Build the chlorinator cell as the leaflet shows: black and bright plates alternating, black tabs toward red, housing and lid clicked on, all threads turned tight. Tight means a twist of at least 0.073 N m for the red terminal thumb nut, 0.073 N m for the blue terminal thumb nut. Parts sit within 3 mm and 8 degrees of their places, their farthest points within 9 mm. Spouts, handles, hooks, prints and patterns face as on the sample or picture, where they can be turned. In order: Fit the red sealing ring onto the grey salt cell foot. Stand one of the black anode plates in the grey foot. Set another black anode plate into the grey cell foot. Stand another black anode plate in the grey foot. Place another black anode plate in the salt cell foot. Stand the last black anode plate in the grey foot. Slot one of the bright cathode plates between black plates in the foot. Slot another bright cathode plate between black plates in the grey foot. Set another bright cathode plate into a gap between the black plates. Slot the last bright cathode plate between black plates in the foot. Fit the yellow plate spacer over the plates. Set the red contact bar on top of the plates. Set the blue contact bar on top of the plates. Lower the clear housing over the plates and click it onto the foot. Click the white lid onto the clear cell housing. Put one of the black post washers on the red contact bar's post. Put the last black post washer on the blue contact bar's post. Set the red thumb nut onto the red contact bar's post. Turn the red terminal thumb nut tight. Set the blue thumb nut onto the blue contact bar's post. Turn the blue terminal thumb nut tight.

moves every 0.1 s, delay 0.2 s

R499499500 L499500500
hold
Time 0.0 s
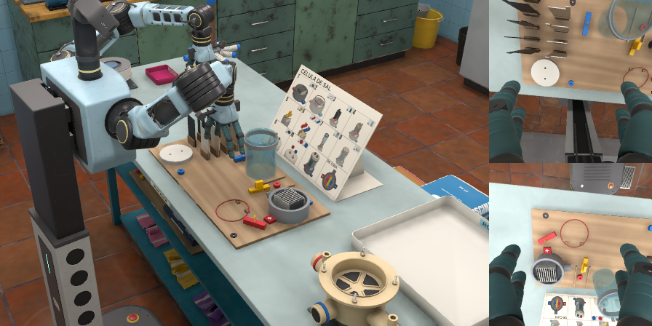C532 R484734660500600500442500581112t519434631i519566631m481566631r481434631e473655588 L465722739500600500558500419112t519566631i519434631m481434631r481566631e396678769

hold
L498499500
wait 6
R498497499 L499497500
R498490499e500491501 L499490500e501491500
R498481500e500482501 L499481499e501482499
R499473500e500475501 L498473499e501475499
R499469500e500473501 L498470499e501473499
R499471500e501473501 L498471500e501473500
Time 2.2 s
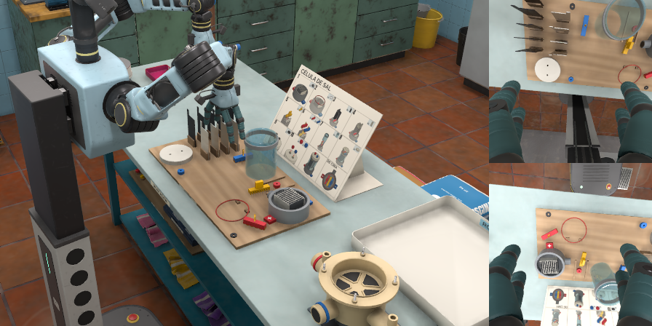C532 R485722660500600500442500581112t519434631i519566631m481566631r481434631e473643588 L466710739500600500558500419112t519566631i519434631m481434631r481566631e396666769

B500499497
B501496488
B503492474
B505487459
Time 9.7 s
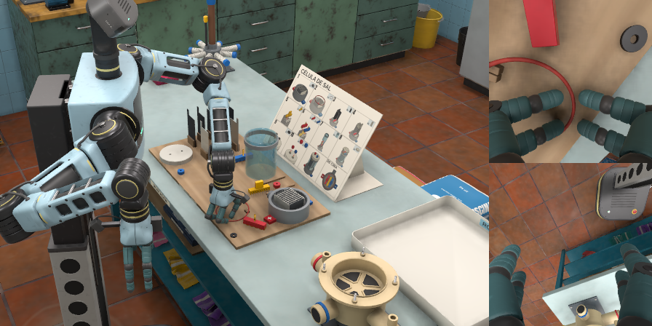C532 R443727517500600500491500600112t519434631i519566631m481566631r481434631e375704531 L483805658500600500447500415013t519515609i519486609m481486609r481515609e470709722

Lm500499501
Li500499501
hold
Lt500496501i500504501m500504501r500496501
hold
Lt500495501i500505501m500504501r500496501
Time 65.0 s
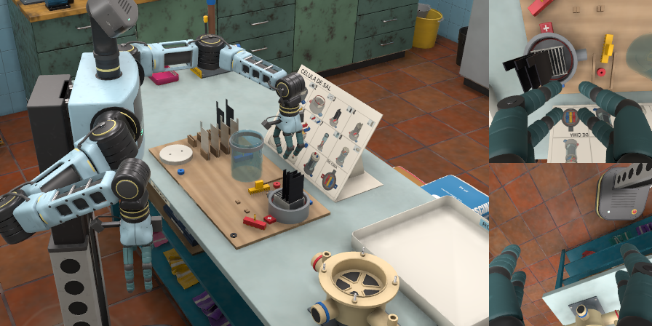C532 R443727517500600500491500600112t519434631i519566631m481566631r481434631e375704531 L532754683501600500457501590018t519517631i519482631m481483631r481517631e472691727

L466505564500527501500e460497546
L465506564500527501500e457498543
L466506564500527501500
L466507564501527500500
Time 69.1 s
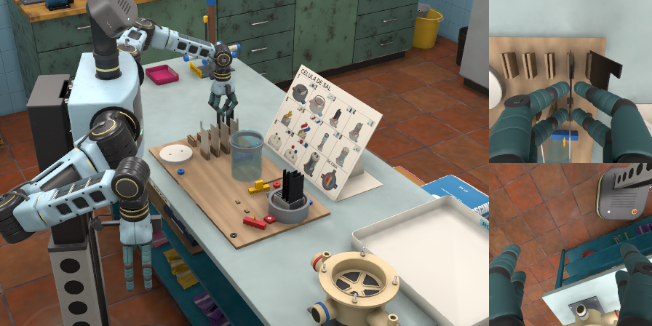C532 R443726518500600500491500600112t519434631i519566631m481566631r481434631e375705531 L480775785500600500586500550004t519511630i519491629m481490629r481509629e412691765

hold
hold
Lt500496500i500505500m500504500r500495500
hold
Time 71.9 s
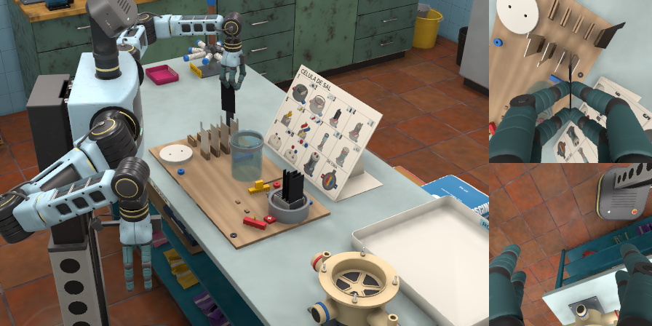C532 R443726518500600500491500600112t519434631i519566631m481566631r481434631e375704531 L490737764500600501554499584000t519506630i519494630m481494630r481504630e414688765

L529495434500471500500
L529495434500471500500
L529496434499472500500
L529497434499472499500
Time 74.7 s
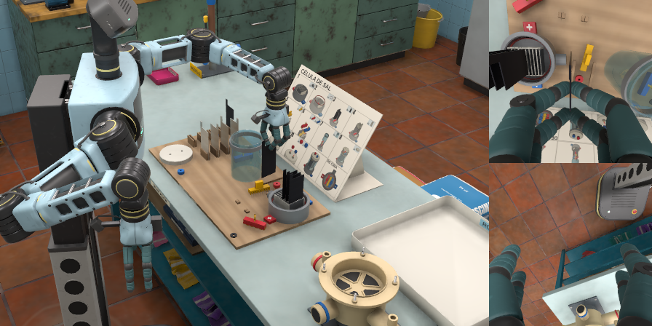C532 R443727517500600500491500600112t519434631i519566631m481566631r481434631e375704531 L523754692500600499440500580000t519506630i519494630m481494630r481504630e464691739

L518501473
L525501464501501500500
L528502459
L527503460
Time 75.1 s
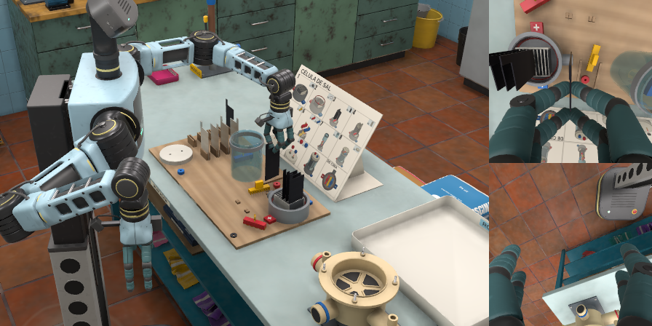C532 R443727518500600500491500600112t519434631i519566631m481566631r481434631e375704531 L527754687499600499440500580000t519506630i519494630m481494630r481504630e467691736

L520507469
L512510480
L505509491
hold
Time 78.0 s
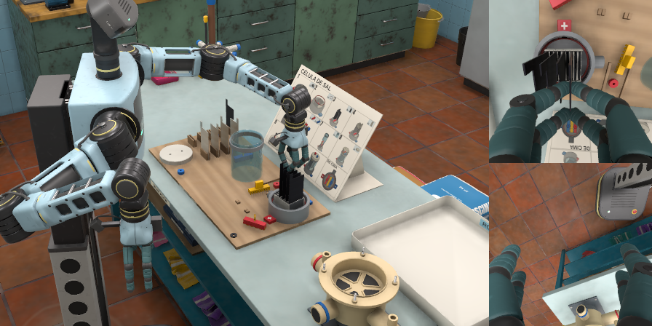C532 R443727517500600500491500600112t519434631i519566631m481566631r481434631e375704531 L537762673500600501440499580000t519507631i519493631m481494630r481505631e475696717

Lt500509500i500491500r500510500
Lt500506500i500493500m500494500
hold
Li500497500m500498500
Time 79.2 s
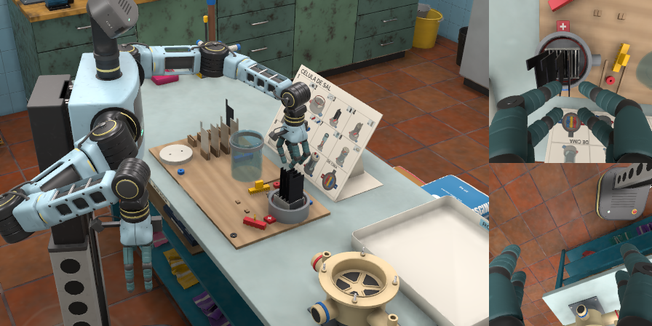C532 R443727517500600500491500600112t519434631i519566631m481566631r481434631e375704531 L536757674500600501442500582018t519517631i519483631m481483631r481517631e475693720

L471503568500528501500
L470505570500529501500
L469506571500529501500
L469506571500529501500e458498543
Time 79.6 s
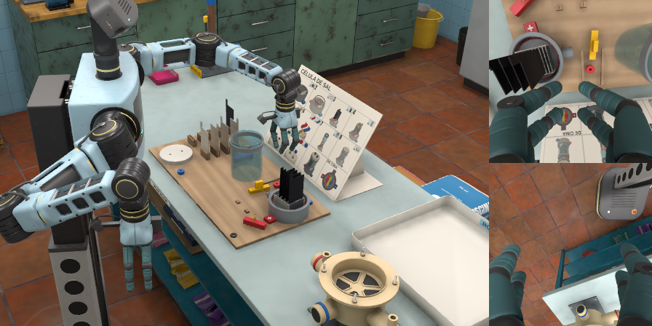C532 R443727518500600500491500600112t519434631i519566631m481566631r481434631e375704531 L530754691501600501463500593018t519517631i519483631m481483631r481517631e467692735

L469507571500529501500e456497539
L470506570500529501500e456497534
L470506570500529501500e455498530
L470506570500529500500
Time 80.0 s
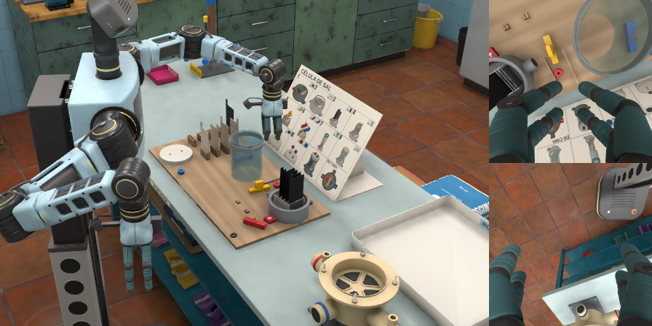C532 R443727517500600500491500600112t519434631i519566631m481566631r481434631e375704531 L520756713501600500494500600018t519517631i519483631m481483631r481517631e453691750

L470506570500529500500
L470506569500529500500
L470505569501529501500
L470505569501529500500
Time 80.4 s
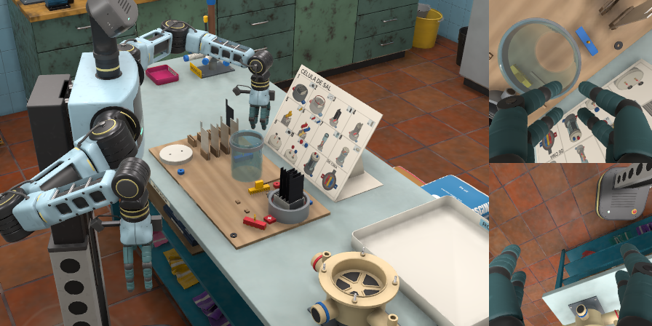C532 R443727518500600500491500600112t519434631i519566631m481566631r481434631e375704531 L511758735501600499525501597018t519517631i519483631m481483631r481517631e439691759

L470505569501529500500
L470506569501529500500
L470505570501529500500
L471505567501529500500
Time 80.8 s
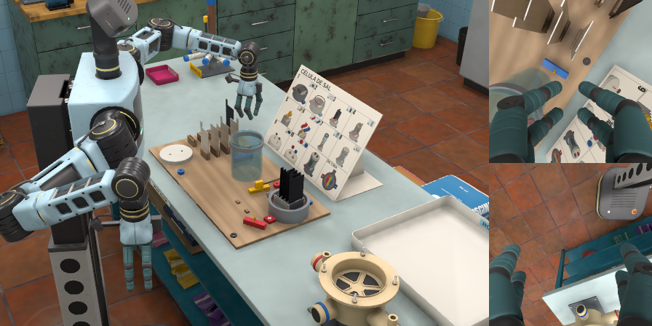C532 R443727518500600500491500600112t519434631i519566631m481566631r481434631e375704531 L502760757500600499554500584018t519517631i519483631m481483631r481517631e427691763

L473505563501527500500
L477504553501523500500
L482503541501518500500
L488502527501512500500
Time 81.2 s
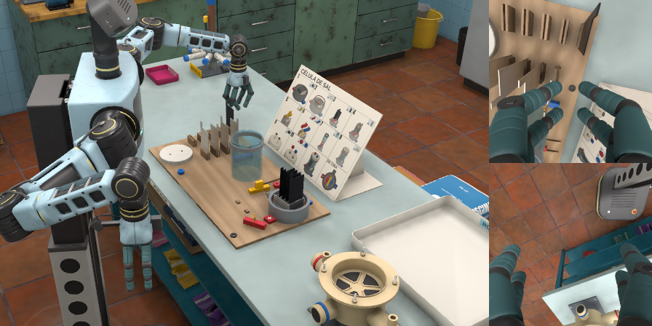C532 R443726518500600500491500600112t519434631i519566631m481566631r481434631e375704531 L493762778500600499577500564018t519517631i519483631m481483631r481517631e420691765

L493501515
hold
hold
L499499500
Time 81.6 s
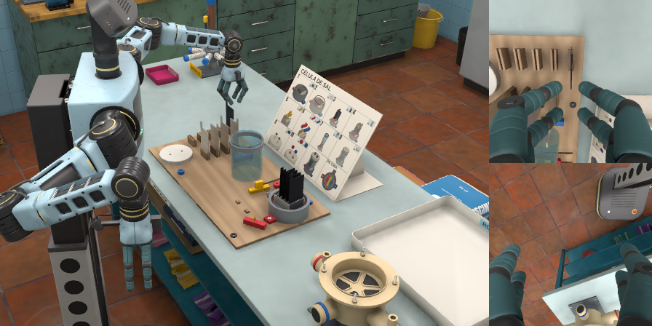C532 R443726518500600500491500600112t519434631i519566631m481566631r481434631e375704531 L489763789500600500586500551018t519517631i519483631m481483631r481517631e418691765

hold
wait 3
L500499498
hold
hold
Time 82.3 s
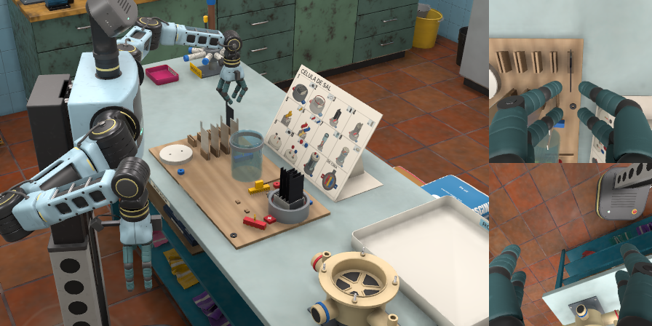C532 R443726518500600500491500600112t519434631i519566631m481566631r481434631e375704531 L488763790500600500587500550018t519517631i519483631m481483631r481517631e418691765

hold
hold
L500507499t500499500i500504499m500503499r500496499
L500515499499501500500t500492497i500514495m500513495r500486495
L500525499t500497499i500505498m500505498r500495498
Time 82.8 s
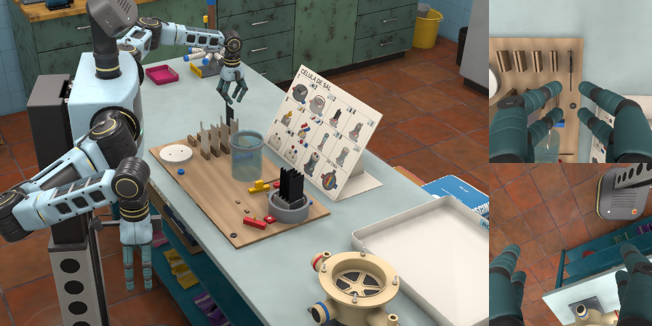C532 R443726518500600500491500600112t519434631i519566631m481566631r481434631e375704531 L489763790500600500587500550018t519517631i519483631m481483631r481517631e418691765

L500530499t500491496i500514494m500514494r500486494
L500528500t500501501i500499501m500499501r500501501
L499523500501500500500t500496499i500507498m500507498r500493498
L499514499t500505503i500491504m500493504r500508504
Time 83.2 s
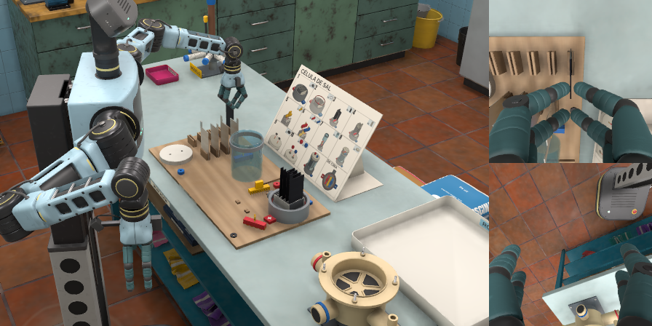C532 R443726518500600500491500600112t519434631i519566631m481566631r481434631e375704531 L489771789500600499587501549000t519510628i519494627m481493627r481506627e420692765

hold
L499502500500500500500i500490504
Li500496502r500504501
L499500500
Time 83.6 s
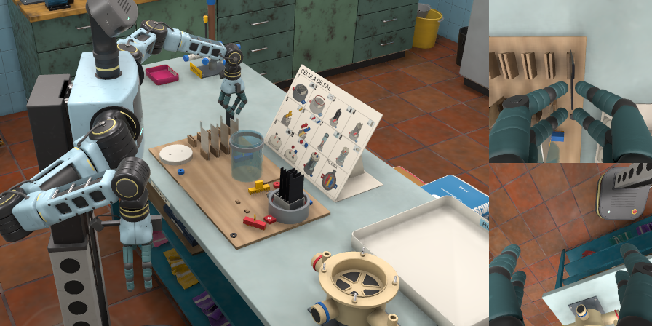C532 R443726518500600500491500600112t519434631i519566631m481566631r481434631e375704531 L489775789500600500587500549009t519513631i519488630m481488630r481512631e422694764

Lm500499500
hold
Lt500496500i500506500m500505500r500495500
hold
Lt500495500i500506500m500505500r500495500
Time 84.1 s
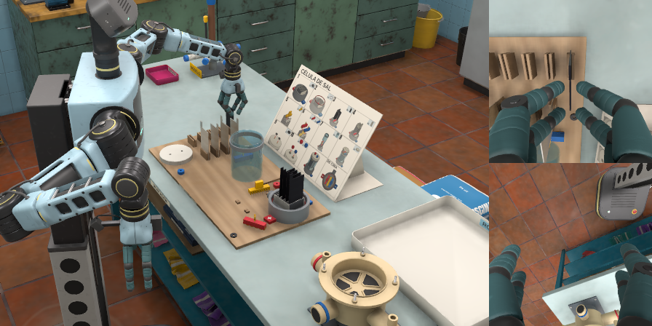C532 R443726518500600500491500600112t519434631i519566631m481566631r481434631e375704531 L489775789500600500587501549013t519514631i519485631m481486631r481514631e422694764

Lt500495500i500506499m500505500r500495500
Lt500495500i500506500m500505500r500495500
Lt500495500r500495500
Lt500493496i500512494m500511494r500489494
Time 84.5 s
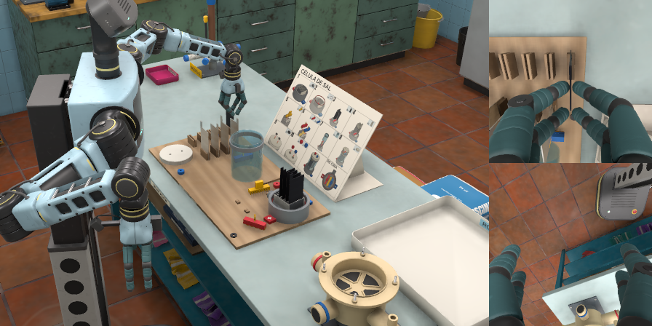C532 R443726518500600500491500600112t519434631i519566631m481566631r481434631e375704531 L489775789500600500587500549001t519509631i519492631m481491631r481509631e422694764

Lt500485491i500524484m500523486r500477486
L500498499t500479486i500533475m500531477r500469477
L500491499i500531477
L500482499t500480488i500532478
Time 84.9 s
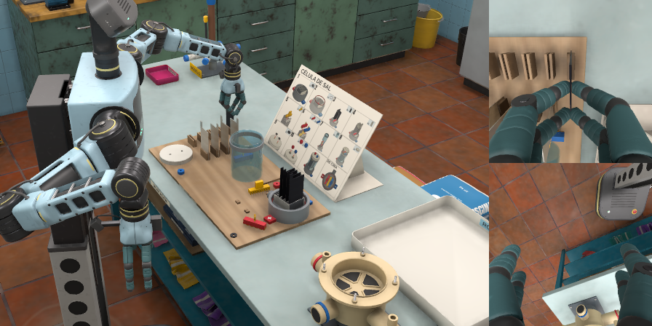C532 R443727518500600500491500600112t519434631i519566631m481566631r481434631e375704531 L489775789500600500587500549000t519507630i519494631m481495631r481505631e422694764

L499471500r500470479
L500462498500499500500
L503455488500494500500
L507452477500487500500
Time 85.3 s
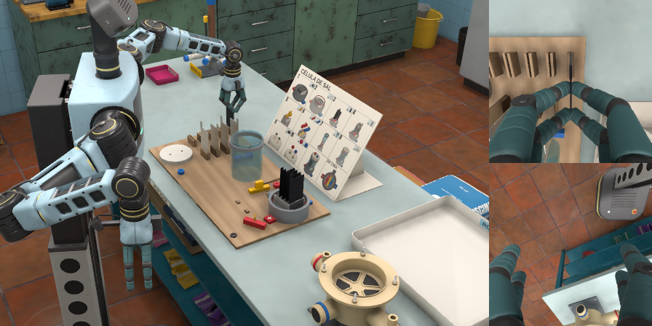C532 R443726518500600500491500600112t519434631i519566631m481566631r481434631e375704531 L489771789500600500587500549000t519506630i519494631m481495630r481505630e421693764

L512451464500480500500
L515451456500476500500
L516451451500473501500
Re500501500 L517453449500472501500e511491499
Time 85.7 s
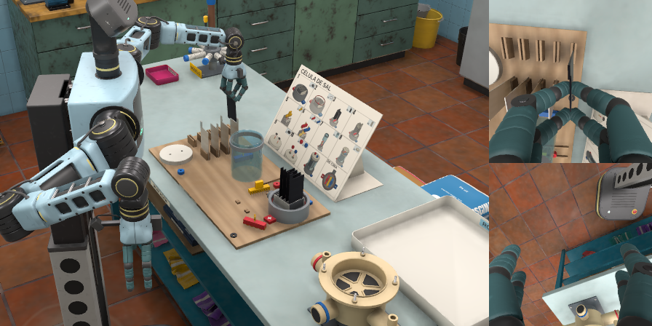C532 R443726518500600500491500600112t519434631i519566631m481566631r481434631e375704531 L491757784500600500581500558000t519506630i519494631m481495630r481505630e418690765

L518456447500471500500
L519461444500471500500
L520471440499471500500
L521482436499471500500
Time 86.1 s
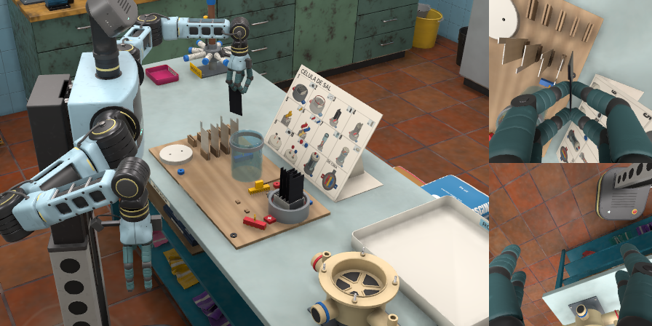C532 R443726518500600500491500600112t519434631i519566631m481566631r481434631e375704531 L496742769500600500561500580000t519506630i519494631m481495630r481505630e420688765

L522489433499471500500
L523493432499471500500
L523495432499472500500e538495486
L522496432499472500500e540492483
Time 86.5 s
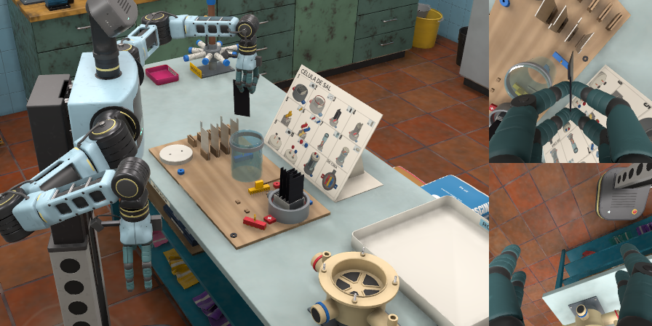C532 R443727518500600500491500600112t519434631i519566631m481566631r481434631e375704531 L503735749500600500533500594000t519506630i519494631m481495630r481505630e428686763

L522497433500471500500e541492480
L522499433500471500500e542496477
L521507435500470500500e542500474
L521517437499470500500
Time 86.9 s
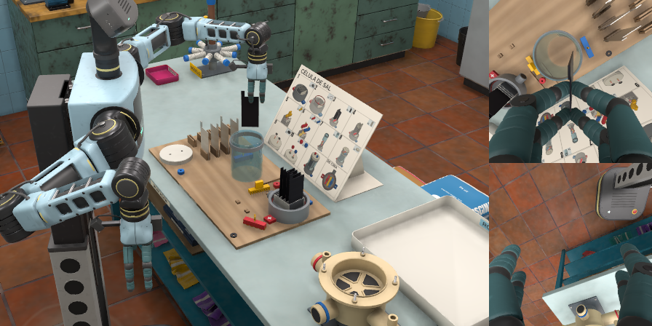C532 R443727518500600500491500600112t519434631i519566631m481566631r481434631e375704531 L511734728500600500503500600000t519506630i519494631m481495630r481505630e441684758

L519529441499470500500
L517537446499471499500
L515541453500473499500
L512540460500476499500
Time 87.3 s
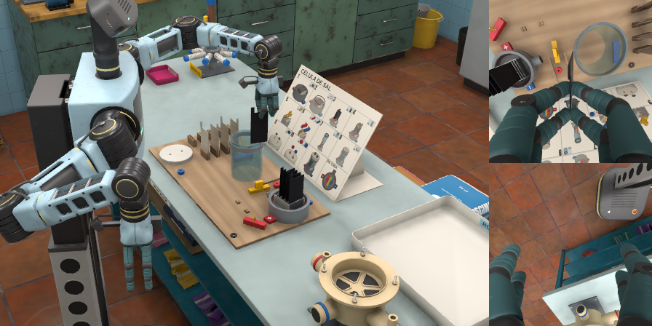C532 R443727518500600500491500600112t519434631i519566631m481566631r481434631e375704531 L518738708499600500471499596000t519506630i519494631m481495630r481505630e454685749

L509534470499481499500t500481489i500532477
L506526480499486499500
L503516489
hold
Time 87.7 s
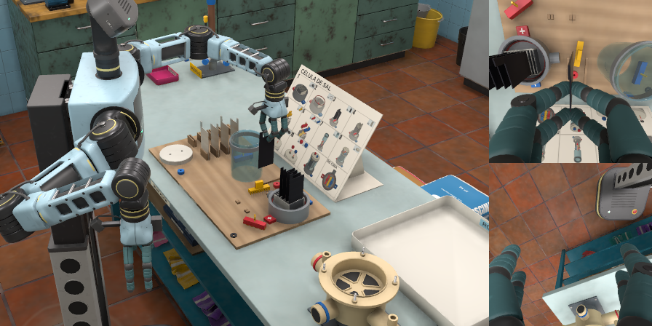C532 R443727517500600500491500600112t519434631i519566631m481566631r481434631e375704531 L522750694499600501446499584000t519506630i519494631m481495630r481505630e463690741

hold
hold
hold
hold
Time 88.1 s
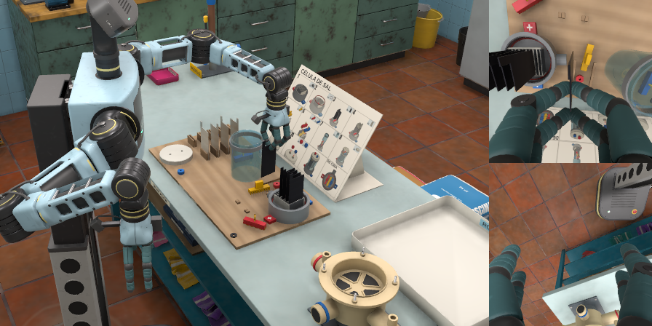C532 R443727517500600500491500600112t519434631i519566631m481566631r481434631e375704531 L524754691500600500440500580000t519506630i519494631m481495630r481505630e464692739

hold
hold
L498500502
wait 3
L499499501
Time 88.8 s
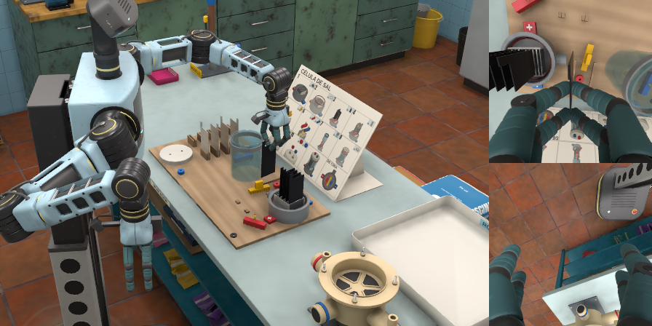C532 R443727517500600500491500600112t519434631i519566631m481566631r481434631e375704531 L523754691500600500440500580000t519506630i519494631m481495630r481505630e464692739

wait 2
L504499495
L509500487
L517501477
L522502468
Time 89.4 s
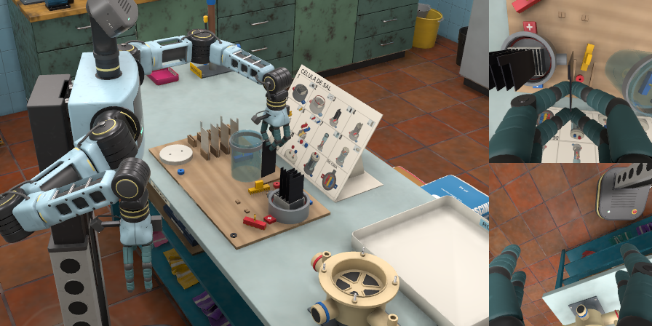C532 R443727518500600500491500600112t519434631i519566631m481566631r481434631e375704531 L524754691500600500440500580000t519506630i519494631m481495630r481505630e464692739

L525502465500500500500
L523503466
L517506474
L511509483
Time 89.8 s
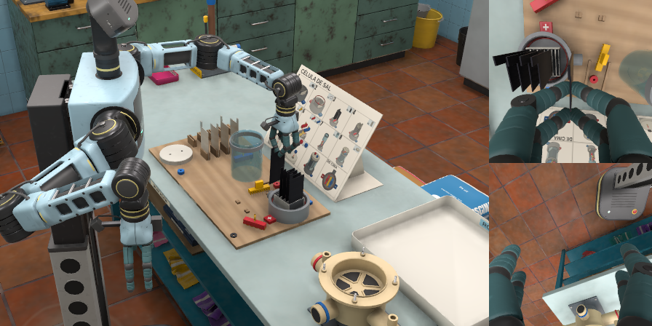C532 R443727517500600500491500600112t519434631i519566631m481566631r481434631e375704531 L531755682499600500440500580000t519506630i519494631m481495630r481505630e470692730

hold
hold
L500502500
Li500533476
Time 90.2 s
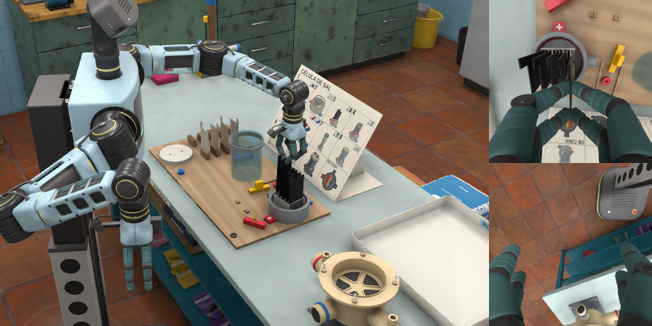C532 R443727517500600500491500600112t519434631i519566631m481566631r481434631e375704531 L535758676499600500440500580000t519506630i519494631m481495630r481505630e474694721

hold
hold
hold
L498500501
L498501502
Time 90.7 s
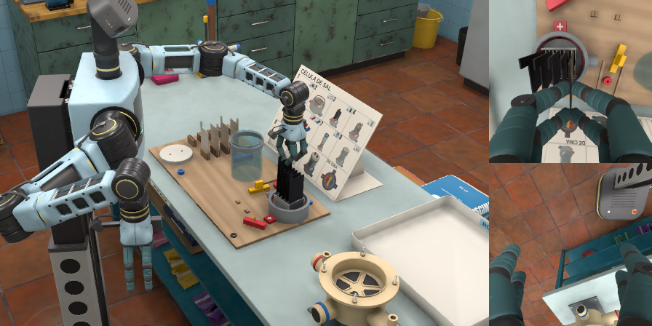C532 R443727517500600500491500600112t519434631i519566631m481566631r481434631e375704531 L535758676500600500440500580000t519506630i519495631m481495630r481505630e474694721

L498502502
L498503501
L499504501
L499505501
L499505501
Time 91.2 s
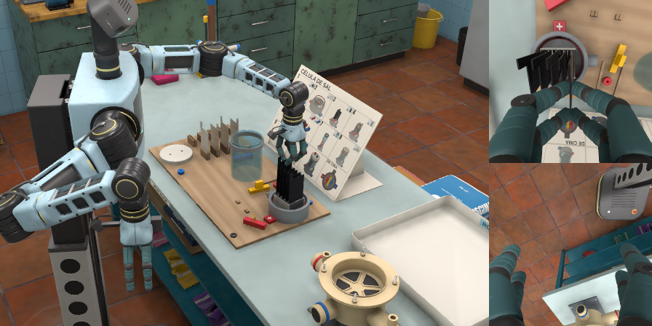C532 R443727517500600500491500600112t519434631i519566631m481566631r481434631e375704531 L535759676500600500440500580000t519506630i519495631m481495630r481505630e474694721

L499505501
L498506501
L498506501
hold
